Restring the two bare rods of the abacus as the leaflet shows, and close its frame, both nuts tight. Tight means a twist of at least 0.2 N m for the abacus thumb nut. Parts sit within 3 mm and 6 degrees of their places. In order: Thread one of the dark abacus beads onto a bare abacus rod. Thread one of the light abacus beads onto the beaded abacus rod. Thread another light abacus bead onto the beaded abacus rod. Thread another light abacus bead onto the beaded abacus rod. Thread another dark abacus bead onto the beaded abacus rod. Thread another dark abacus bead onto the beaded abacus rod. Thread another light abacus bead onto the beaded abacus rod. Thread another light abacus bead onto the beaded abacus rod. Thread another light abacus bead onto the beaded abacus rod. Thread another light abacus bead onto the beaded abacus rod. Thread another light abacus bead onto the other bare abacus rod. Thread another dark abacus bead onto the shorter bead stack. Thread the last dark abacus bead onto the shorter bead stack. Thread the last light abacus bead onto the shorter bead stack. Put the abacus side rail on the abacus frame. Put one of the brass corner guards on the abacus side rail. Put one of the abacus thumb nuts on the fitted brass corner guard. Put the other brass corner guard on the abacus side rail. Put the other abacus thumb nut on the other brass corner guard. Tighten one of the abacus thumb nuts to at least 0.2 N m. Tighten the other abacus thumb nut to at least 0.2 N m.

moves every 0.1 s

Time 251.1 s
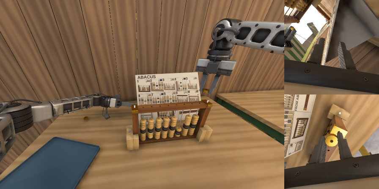C527 R568543341500600500572500430025e584506273 L490578368598518505486550586030e403548304 E517527

L522502501
L521502501
L519502501
L511502500
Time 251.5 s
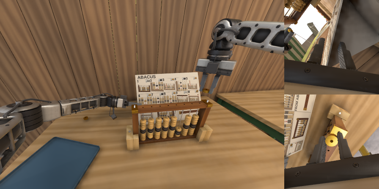C527 R568544341500600500572500430025e584506273 L499578369598518505486550586030e408549307 E517527

L503501500
L500500500
L500500500500499500470
hold
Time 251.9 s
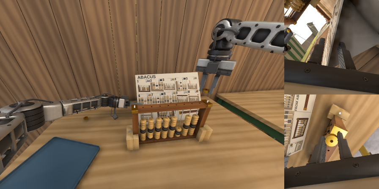C527 R568544341500600500572500430025e584506273 L500579369598518506486550586016e408549307 E517527

hold
hold
L498500500
L489500499
L480500498
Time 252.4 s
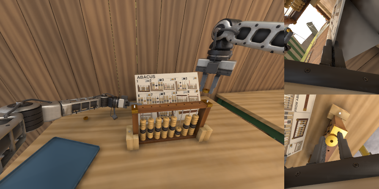C527 R568544341500600500572500430025e584506273 L500578368598518506486550585003e407549307 E517527

L475500497
L475500497
L475500497
L475500497
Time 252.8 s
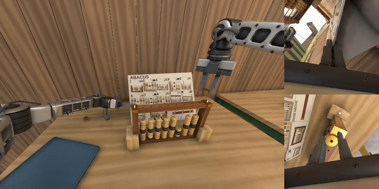C527 R568544341500600500572500430025e584506273 L488578367598518506486550586003e401548303 E517527

L475500497
L475500497e489494491
L475500497
L475500497
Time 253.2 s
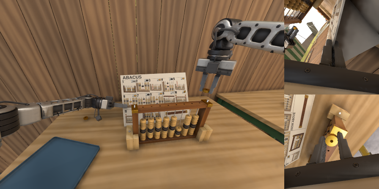C527 R568543341500600500572500430025e583506273 L477578366598518506486550585003e396546299 E517527

L476500497
L476500497
L475500497
L475500497
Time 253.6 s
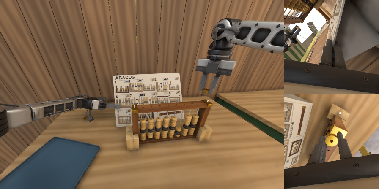C527 R568543341500600500572500430025e583506273 L466578364598518506486550586003e393546295 E517527

L475500498
L476500497
L475500497
L475500497
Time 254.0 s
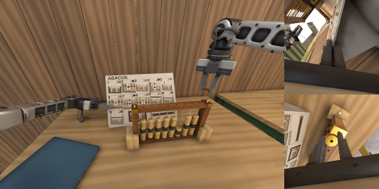C527 R568543341500600500572500430025e583506273 L456578363598518506486550586003e390546292 E517527

L475500497
L476500497
L476500497
L476500497
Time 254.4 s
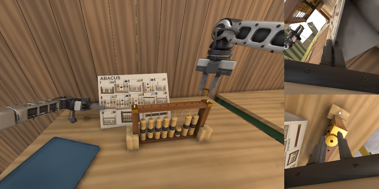C527 R568543341500600500572500430025e583506273 L445578362598518506486550586003e388545290 E517527

L476500497
L479500498
L488500499
L496500500
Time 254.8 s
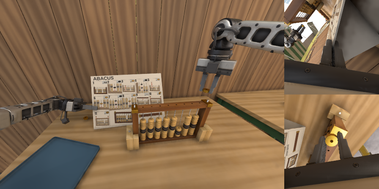C527 R568543341500600500572500430025e584506273 L437578361598518506486550585003e388545289 E517527

hold
hold
L500501500501501500527
R501500499 L498500500
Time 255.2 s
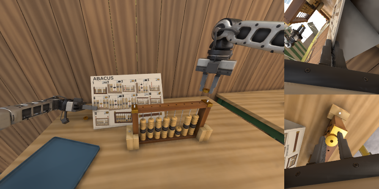C527 R568543341500600500572500430025e583506273 L437578361598518505486549586020e388545289 E517527

R506503497500502500500 L486498499
R511506494500503500500 L474494498500500501513
R510509494500503500500 L469486498499499502500
R507510496 L471480499498497503500
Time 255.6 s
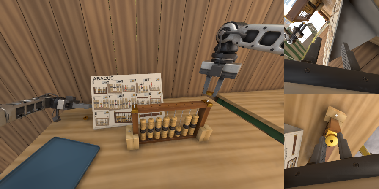C527 R572546339500600500569500428025e588506271 L426574360598520506484550585043e387545289 E517527

R503506498 L481488502496494507500
R501502499 L491500504493492511500
L496506505491491512500
L497507505491491512500
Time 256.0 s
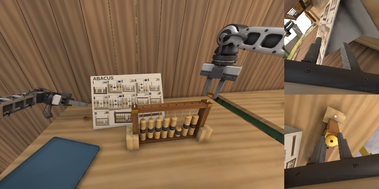C527 R572547339500600500569500428025e589507270 L422574362592536515466555577043e384541284 E517527

L497508504491491513500
L496508504491490513500
L495507504491490513500
L495507504491491513500
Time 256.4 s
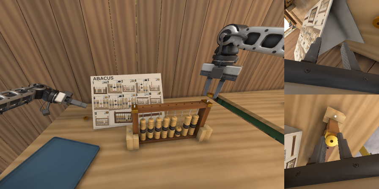C527 R572547339500600500569500428025e590507270 L420577364581555521446556563043e382539281 E517527

L496507504492491513500
L496507503492491513500
L495506503491490513500
L495506503491490513500
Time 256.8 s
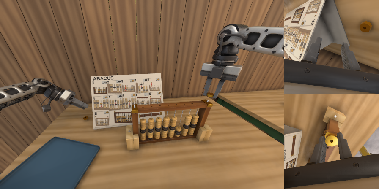C527 R572547339500600500569500428025e590507270 L418580365565572523427550547043e381538280 E517527

L495506503491491513500
L495506503491491513500e503494506
L495506503492490513500
L495506502492491513500
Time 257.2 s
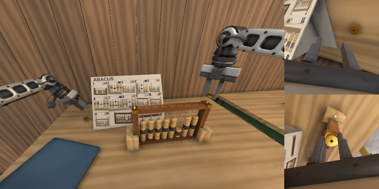C527 R572549339500600500569500428025e590507270 L416584366546586521413540530043e383537283 E517527

L494507502491491513500
L494506502491490513500
L494505502491490513500
L494505501491491513500
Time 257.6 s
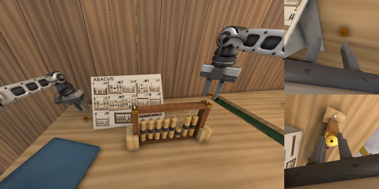C527 R572548339500600500569500428025e590507270 L413586367526595514404525512043e386536288 E517527

L494505501492491513500e511494514
L495505501492490513500e512493515
L495504501492490512500
L495506501492492511500
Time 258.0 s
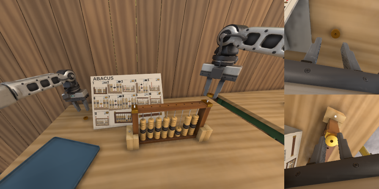C527 R572548339500600500569500428025e590507270 L411587367507600504400507496043e391533294 E517527

L496513501494494508500
L498519500496497505500
L499514500498499502500
hold
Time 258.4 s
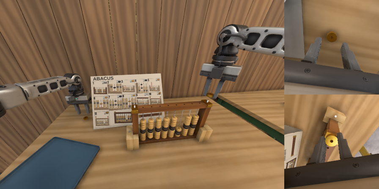C527 R572548339500600500569500428025e590507270 L410593368500600499400500492043e394534298 E517527

hold
hold
L500509500501500501494
L500518500501499501500
L499520499
